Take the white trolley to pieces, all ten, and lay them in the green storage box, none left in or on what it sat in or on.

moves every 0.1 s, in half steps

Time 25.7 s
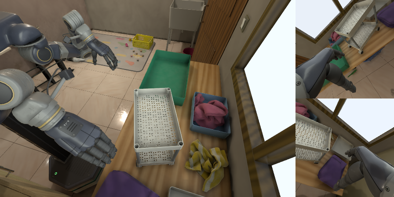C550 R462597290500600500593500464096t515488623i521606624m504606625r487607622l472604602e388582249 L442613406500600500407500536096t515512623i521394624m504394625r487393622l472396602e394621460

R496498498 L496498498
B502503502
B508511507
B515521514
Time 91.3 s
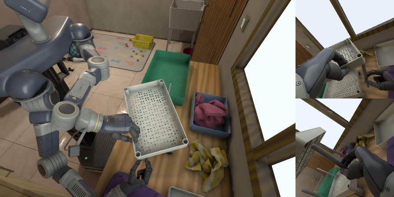C550 R496658295521487597598502479008t515536624i524559625m505559625r490543556l478542551e395664294 L488620303540591493409539484000t514461624i523448624m506449624r490457556l478458551e445598380

R504500502498474495500
R501496503499486497500
hold
hold
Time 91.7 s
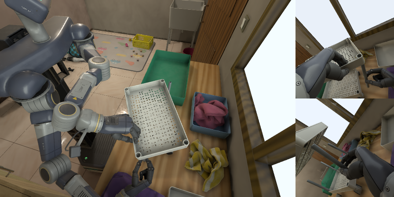C550 R497658295509488599600499491008t515536624i524559625m505559625r490543556l478542551e402660290 L488620303540591493409539484000t514461624i523448624m506449624r490457556l478458551e445598380

R496498503
hold
hold
L501498516
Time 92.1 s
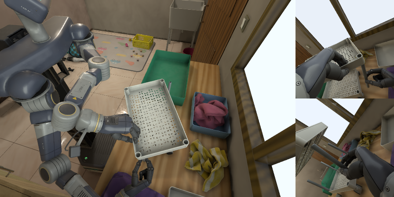C550 R497658295509488599600499491008t515536624i524559625m505559625r490543556l478542551e402660290 L488620303540591493409539484000t514461624i523448624m506449624r490457556l478458551e445598380

L503496535501502498500
L511496561500504500500e569504551
Re503494493 L517494586500504500500e584504571
L521494601502506501500e584506584
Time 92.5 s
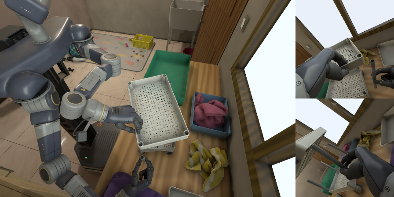C550 R497658295509487599600500491008t515536624i524559625m505559625r490543556l478542551e401660289 L491619315541591492409539486000t514461624i523448624m506449624r490457556l478458551e460599391

L520494607502506501500e576508592
L519494609502506501500e564508593
L520492607500506500500e555508595
L520494607500506500500e546508599
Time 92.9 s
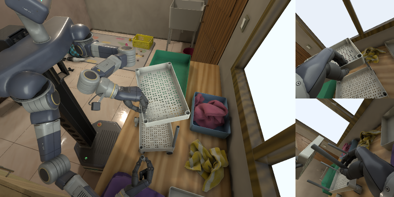C550 R497658295509488599600499491008t515536624i524559625m505559625r490543556l478542551e401660289 L496618338540591490409539490000t514461624i523448624m506449624r490457556l478458551e475601412

L522494608502506501500
R497494505496498498500t504532485m500482490 L522494608502506501500
R497488512490498498500 L521494605502506501500e520510607
R497480521479498499500 L521496605502506501500e511512612
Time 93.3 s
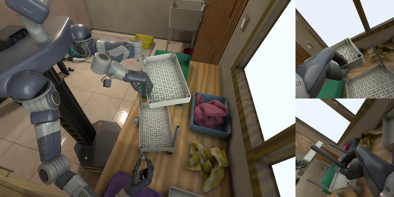C550 R497657296508491599600498492008t515536624i524559625m508559625r490543556l478542551e401660289 L501617361539591488408539495000t514461624i523448624m506449624r490457556l478458551e482604436

R495470529470498499500 L520496607500506500500e501516614
R494466535465498499500m496481489 L520496607500506500500e492520620
R494464537463498498500 L523498606500506500500e479524614
R495464538461498497500 L523498606503506499500e469530616
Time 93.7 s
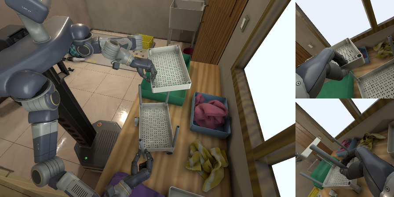C550 R496651303506516598600496494008t515535625i524559625m510559625r490543556l478542551e397657285 L507617384538591486408539499000t514461624i523448624m506449624r490457556l478458551e481608462

R495464538461498497500 L521498605503506499500e458530617
R495464538464498496500 L523498606500504500500e447534608
R495464539463496498500 L522498608500504500500t500471486e436540602
R495466544463496498500 L520500607500506500500e426542595
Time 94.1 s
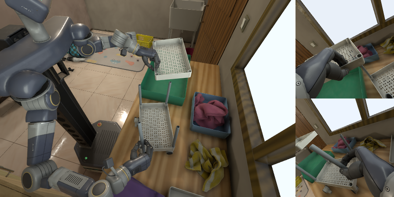C550 R495645311505544590600493498008t515535625i524559625m510559625r490543556l478542551e395650280 L512617407538591485408539504000t514461624i523448624m506449624r490457556l478458551e469616486

R498468550463498498500 L521502605500506500500e420544584
R500472560463498498500t504532485i497486494m495480489 L521510605500506500500e416550569
R504476571464498496500 L524520604500508500500e412554555
R508480581464498496500 L524534598499510502500
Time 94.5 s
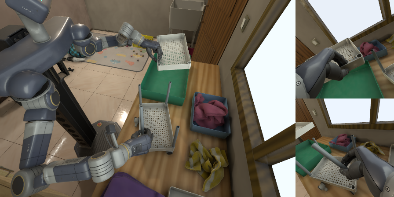C550 R496640323504567574600492502008t516535624i523560625m506558625r490543556l478542551e397641274 L518619430536591483408538509000t514461624i523448624m506449624r490457556l478458551e450627503

R513482590463496498500i498484494m499482490 L522546593498510504500
R514484597463496498500e573422482 L521558587497510505500
R514484602463498498500e588410491 L520564583497510507500
R514486602461498497500e603408507 L519566580497510507500
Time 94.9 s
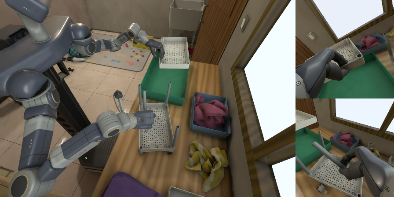C550 R499637343503586552599492507008t517535625i525559625m510558624r490543556l478542551e413624270 L523632449531593477407534515000t514461624i523448624m506449624r490457556l478458551e434639506

R514486602464498496500i497487494m495482489e611410526 L519566580497510505500
R513488604463498498500e622412551 L519566580497512505500
R513490604463498498500e620410573 L519566580497512505500
R514490606466498497500m497483491e613416594 L519570577497510505500
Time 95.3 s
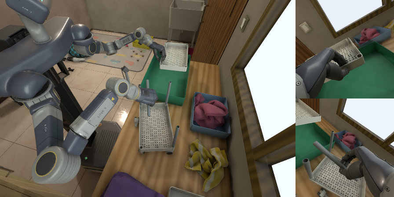C550 R503635365503597525599494511008t517535625i525559625m507557624r490543556l478542551e439603280 L528647467524593472407530522000t514461624i523448624m506449624r490457556l478458551e426646505

R514494611468498498500 L517576570499510506500
R513502612472498498500 L515584552499506506500
R514506611477498498500t501533484i497487495m495482489e574464628 L513592533500504504500e502522481
R513512608481498498500e558476625 L510598516503502504500e502522481
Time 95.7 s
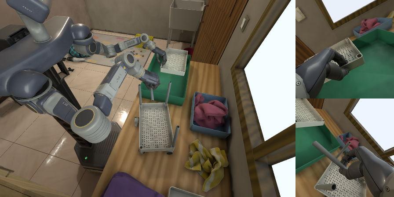C550 R507636389504600503599495514008t518535625i525559625m509558624r490543556l478542551e459591307 L532666479517594469407526526000t514461624i523448624m506449624r490457556l478458551e426650502

R512516605487498498500e544496621 L508596506505500504500
R510522604492500498500t501533485m499484492e533506617 L504582500504500506500
R513526604495500497500e522510617 L503560499504500506500
R513526604496498498500e512516610 L501540498503500508500
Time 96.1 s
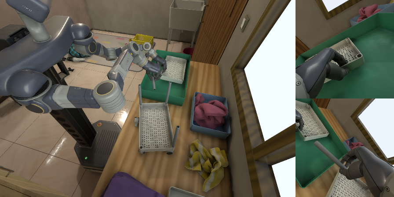C550 R511641412505600495599496514008t517535625i525559625m504557624r490543556l478542551e467591333 L533685480513595471406521527000t514461624i523448624m506449624r490457556l478458551e427654498

R511528603496498500500m501485493e503522614 L498528499504500511500t501473488i497513494m499515491
R509538597e496528611 L498516499t500487495i499506497m500507496
R509550588498500499500e488534600 L499506497t500501500i500499500m500499500
R506564567499500497500 Lt500501500i500498500m500498500
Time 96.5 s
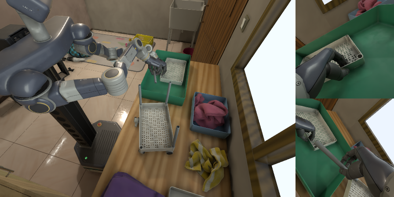C550 R514649434504600491599497515008t517535625i525559625m503557624r490543556l478542551e466597357 L533690481508596473405516528000t515462624i524448624m506449624r490457556l478458551e428654498

R501576545499498497500 L496498498t499502500i499497500m500497500
R496584522t500533485 L498498499t499503500i500496500m500497500
R494586508e495544520 Lt500509499i500489500m500489500r500501502l500501501
R494586499e496538514 Lt500510500i500488501m500488501r500502506l500502505
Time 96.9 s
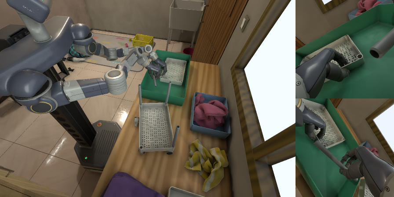C550 R515667441505599490599496516008t516535625i525559625m502557624r490543556l478542551e465607365 L533690481508596473405516528008t514466624i524443624m506443624r490457556l478459551e428654498

R492586498 Lt501507500m500490501r500501504l500502504
R492578498500500500500 Lm500495501r500501506l500500505
R495566497 Lr500501505l501501504
R496552498 Li500499500m500499500l501501504
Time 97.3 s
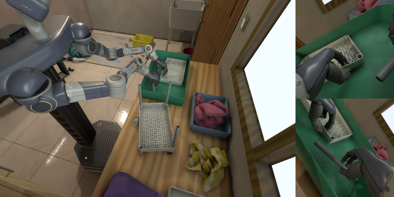C550 R514685441505599490599497516008t516535625i525559625m502557624r490543556l478542551e463615367 L533690481508596473405516528025t515473624i524433625m506433625r490459563l478460557e428653498

R496540498t499530487i497487495 Lr500500502
R499524497t499514495i498494498m501494497 Lr500500501
R499508497t500499500i500501500m500501500
Rt500498500i500502500m500502500
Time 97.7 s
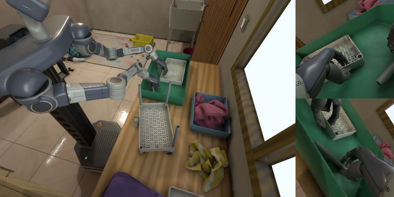C550 R514691441505599490599497516010t515534625i524560625m502558624r490543556l478542551e462619368 L533690481508596473405516528026t515473624i524433625m506433625r490459565l479461559e428653498

Rt500498500i501503500m499503500
Rt500497500i501504500m499504500
Rt500494499i500505500m501506500r500499502l500499501
Rt500496499i499503500r500498506l501498505
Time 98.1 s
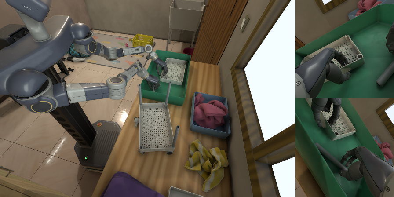C550 R514691441505599490599496516019t515530625i525564625m502562624r490543556l478542551e462619368 L533690481508596473405516528026t515473624i524433625m506433625r490459566l479461559e428653498

Rm503502501r500498504l500499504
R497498496m503501501r500498507l501498504 L497498496
R496498494t500501500l501498503 L496498494
Rr500499505l501499503 L496498494
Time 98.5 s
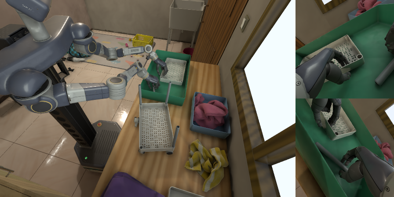C550 R513691441505599490599496516023t515528624i524566625m505565625r490540563l478539556e462619368 L533690480508596473405516528026t515473624i524433625m506433625r490459566l479461559e428654498

Rm501500500r500500502
Rl500500501
Rr500500501l500500501
Rl500500501
R497486496
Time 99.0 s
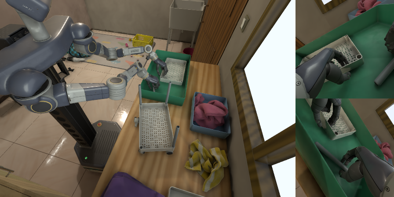C550 R513691441505599490599496516022t515528624i524566625m506565625r490540566l478539559e462619368 L533690480508596473405516528026t515473624i524433625m506433625r490459566l479461559e428654498

R499468497e505478498 L499496497t500501500i500499500m500499500
R502440496 L499484497
R502416496 L497468496m500499500
R502400496 L496442498
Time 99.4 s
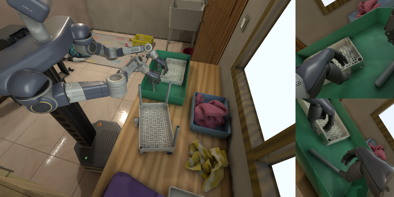C550 R514676440505599490599496516022t515528624i524566625m506565625r490540566l478539559e464612365 L533686480508596473405516528027t515474624i524432625m506432625r490459566l479461559e429653499

R503396495e506448492 L496416498
R502396486e506444483 L495402491496502503500e507478512
R501400470t500501500i499499500m500498500e508448469 L491402482493502506500e519456525
R497414445501500498500t500504500i499496500m500495500e512456446 L485422462486504511500
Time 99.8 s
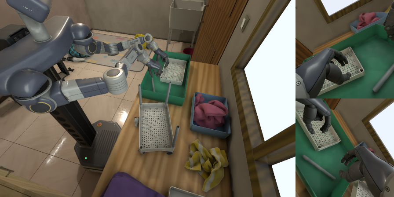C550 R515654436506599491599496516021t516529624i524565625m506564625r490540566l478539559e466600360 L532665477505595469405514528028t515474624i524432625m506432625r490459566l479461559e431646503

R491432425504500497500e514462420 L477448441477508516500
R490452409i500496500m500495500e510470405 L473470427472510518500
R488466399503500499500t499503500i500496500m500495500e504478402 L471482426472510518500
R486476398503502499500t499503500i500496500m500495500e497486399 L469488425471510519500
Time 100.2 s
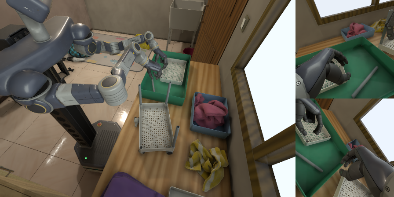C550 R513644415508599493599494515011t515533624i523560625m506558625r490540566l478539559e468593340 L526659461490586451406507532028t515474624i524432625m506432625r490459566l479461559e434644503

R486478398503502499500t500503500i500496500m500495500e488484399 L469488425471510519500
R487480396503500499500t500503500i500496500m500495500 L471488426471508519500
R490486396503500499500t500503500i500496500m500495500 L471488426471508519500
R495496394502500496500t500504500i500496500e466500400 L470488424472510518500
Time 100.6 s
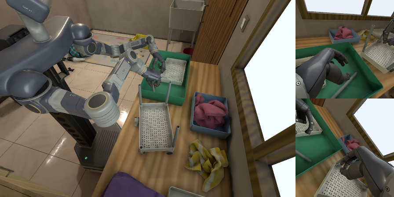C550 R511641393509599495599492515002t515537624i523555625m506552626r490540566l478539559e463591316 L519656444474571434408501538028t515474624i524432625m506432625r490459566l479461559e436648499

R500506394502500496500t500504500i500495500e459502405 L469490425472510518500
R507520397503500499500t500504500i500495500e454514410 L469490425471510519500
R511530401503500499500t500504500 L471490426473510520500
R516540406i500499500 L472490425473508520500e506522474
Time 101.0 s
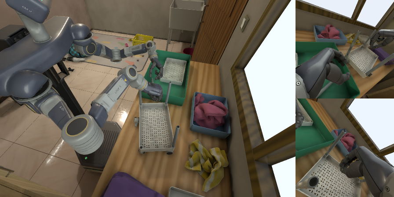C550 R513646370511599497598489515000t515540624i524551626m506551626r490540566l478539559e453594296 L512653427459550424411496545028t515474624i524432625m506432625r490459566l479461559e438654494

R519548409503500499500t500502499i500498499m500498499r500500499 L470490424471508519500e502524472
R520554412504500497500t500502499r500500498l501501499 L468490423472510518500e500528467
R520556416t500502499r500500497l501501498 L466492422472510518500e499532464
R515566427501502498500 L461496419474508517500e491534463
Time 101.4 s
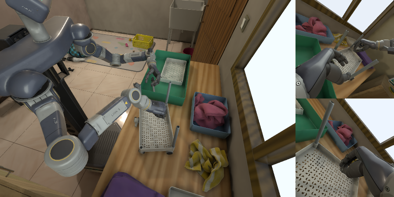C550 R518659352512599499598488514000t515540624i524550625m507550625r490540564l479540558e442602283 L504651410448526419415494553028t515474624i524432625m506432625r490459566l479461559e437660487

R510574443501502498500r500501498 L458502420481506513500e485534462
R502564463501500498500l500500499 L463504438487504509500e485526471
R498544481 L473504458e489518481
R496522494 L485504480497500501500e494508490
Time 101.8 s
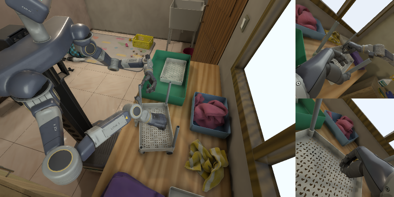C550 R518671344513599500598487514000t515540624i524550625m507550625r490541563l479540557e437610279 L497651397445517418417493555028t515474624i524432625m506432625r490459566l479461559e434666481

hold
hold
hold
L497498501
hold
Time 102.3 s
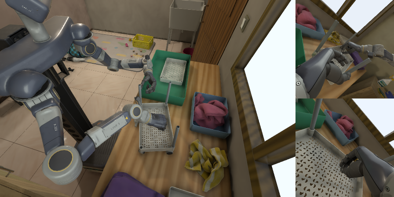C550 R518671344513599499598487514000t515540624i524550625m507550625r490541563l479540557e437611279 L497651397445516418417494555028t515474624i524432625m506432625r490459566l479461559e434666480

R499500502
hold
hold
R497498501
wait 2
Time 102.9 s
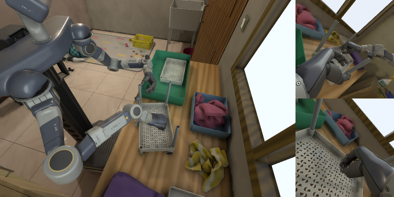C550 R518671345513599499598487514000t515540624i524550625m507550625r490541563l479540557e437611280 L497651397445516418417494555028t515474624i524432625m506432625r490459566l479461559e434666480

R498514499
R500528500
R500536500
R500536500 L498500499
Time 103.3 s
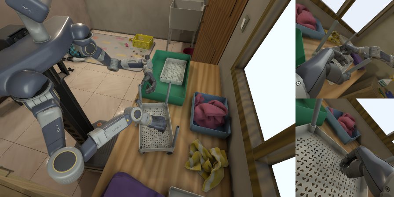C550 R519678345513599499598488514000t515540624i524550625m507550625r490541563l479540557e437615280 L497651397445516418417494555028t515474624i524432625m506432625r490459566l479461559e434666480

R498528499 L494502490
R498518499 L487506481
R498512499e505504504 L482508474498500499500
R498510499e506500505 L477508469
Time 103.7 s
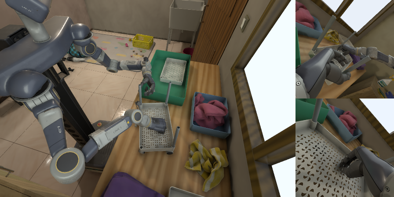C550 R519681345513599499598487514000t515541624i524550625m507550625r490541563l479540557e437618281 L494653393445516418417494555028t515474624i524432625m506432625r490459566l479461559e432668478

R498512499 L481506471
R498514499 L486504478
L493502488
L497500496
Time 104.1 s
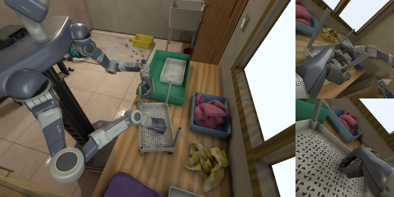C550 R519682345513599500598487514000t515542623i524551625m507551625r490541563l479540557e437618281 L491653389445516418417494555028t515474624i524432625m506432625r490459566l479461559e431670476

hold
hold
hold
hold
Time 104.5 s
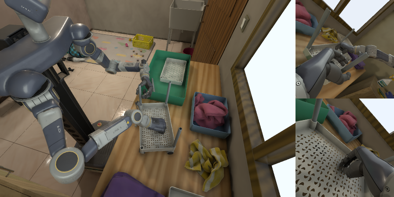C550 R519682345513599500598487514000t515542623i524551625m507551625r490541563l479540557e438618281 L491654389445516418417494555028t515474624i524432625m506432625r490459566l479461559e431670476

L502500501
L504502502
hold
hold
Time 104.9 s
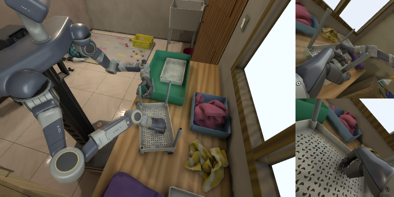C550 R519682345513599500598487514000t515542623i524551625m507551625r490541563l479540557e438618281 L492654389445516418417494555028t515474624i524432625m506432625r490459566l479461559e431670476

hold
hold
L497500496t500496500i500504500m500505500
hold
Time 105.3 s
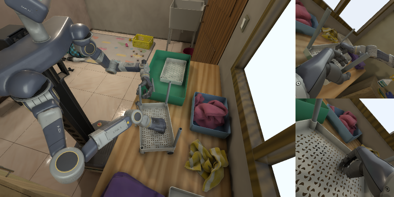C550 R519682345513599500598487514000t515542623i524551625m507551625r490541563l479540557e438618281 L492654389445516418417494555024t515473624i524434625m506434625r490459566l479461559e431670476

L497498496502500501500i500504500m500505500
L499496497t500497500i500505500m500505500
L500496500500500500500t500497500m500505500
Li500505500m500505500
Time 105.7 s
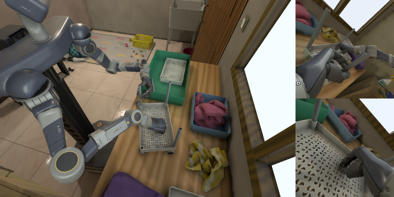C550 R519682345513599500598487514000t515542623i524551625m507551625r490541563l479540557e438618281 L492653389445516418417494555015t515469624i524439625m506440626r490459566l479461559e431669476

Lt500497501i500505500m500501500
Lt500497500i500505500
Lt499500500i500501500m500502499
Lt500492497i499504498m500507497r500500499
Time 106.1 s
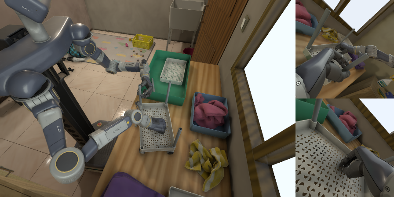C550 R519682345513599500598487514000t515542623i524551625m507551625r490541563l479540557e438618281 L492653389445516418417494555013t515468625i524441626m506440626r490459566l479461559e431669476

Lt502484495i498508497m499510496r500500497l501499498
L498498504496500500500t503478492i498511496m499512495
L498496508489500499500m499512495r500500497l501500497
L498490508i498511496m500513494r500500497l500500498
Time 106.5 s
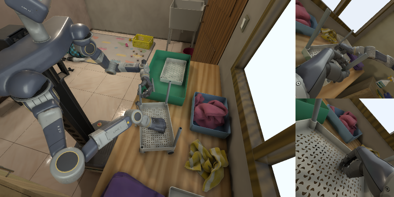C550 R519682345513599500598487514000t516543623i524551625m507551625r490541563l479540557e438618281 L492653389445513418417496555009t515466624i524442625m506441626r490459562l479461556e430670475

L499482506l500500498
L498474504r500500497l500500498
L497472501l501499498
L500466500e515486514
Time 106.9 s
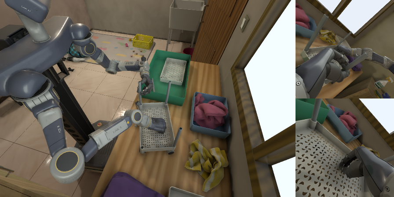C550 R519682345513599500598487514000t516543623i524551625m507551625r490541563l479540557e438618281 L491648390445512418417497555009t515466624i524442625m508442625r490460559l479460554e431670476

L500462500r500499497l500499498e518484518
L499466502
L499474502
L498486499t503479492m498512495r500499499l500499499
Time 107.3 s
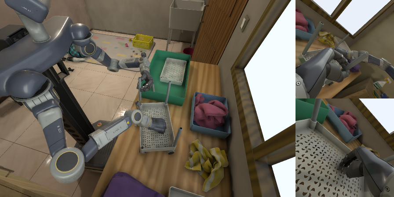C550 R519682345513599500598487514000t515543623i524551625m507551625r490541563l479540557e438618281 L491641390445512418417497555009t515466624i524442625m507442625r490459557l479459552e434667479

hold
hold
L500500500r499499499
hold
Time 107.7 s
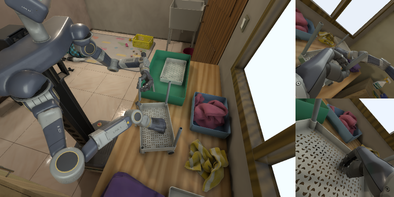C550 R519682345513599500598487514000t515543623i524551625m507551625r490541563l479540557e438618281 L491641390445512418417497555009t515466624i524442625m506442626r490458556l478459551e434667479

hold
hold
hold
hold
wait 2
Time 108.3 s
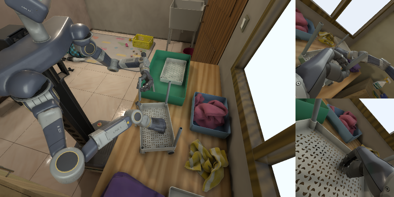C550 R519682345513599500598487514000t515543623i524551625m507551625r490541563l479540557e438618281 L491641390445512418417497555009t515466624i524442625m506442626r490457556l478458551e434667479

hold
hold
hold
hold
hold
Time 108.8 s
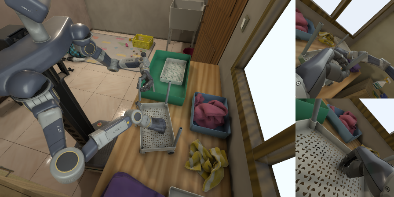C550 R519682345513599500598487514000t515543623i524551625m507551625r490541563l479540557e438618281 L491641390445512418417497555009t515466624i524442625m506442626r490457556l478458551e434667479

hold
hold
hold
hold
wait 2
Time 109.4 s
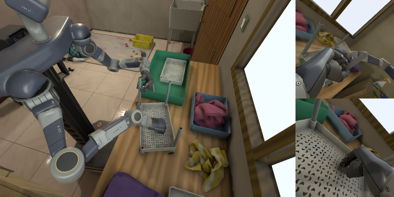C550 R519682345513599500598487514000t515543623i524551625m507551625r490541563l479540557e438618281 L491641390445512418417497555009t515466624i524442625m506442626r490457556l478458551e434667479

hold
hold
L501494507504496502500t504479492m499511495
L504488515510492502500
L507480528518488504500
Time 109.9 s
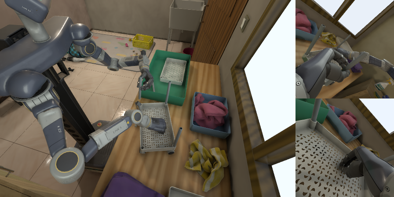C550 R519682345513599500598487514000t515543623i524551625m507551625r490541563l479540557e438618281 L492639392448516416415493552009t515466624i524442625m506442626r490457556l478458551e434666481

L511476536524484505500
L520480541528482507500
L529488541528480507500
L538494540528480507500e526446543
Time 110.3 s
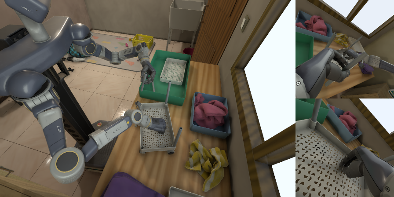C550 R519682345513599500598487514000t515543623i524551625m507551625r490541563l479540557e438618281 L498636401459532414409479536009t516466624i524442625m506442626r490457556l478458551e437657490

L544500539530480507500e529440541
L545502537530480507500
L543502536530480507500
L545502537530480507500
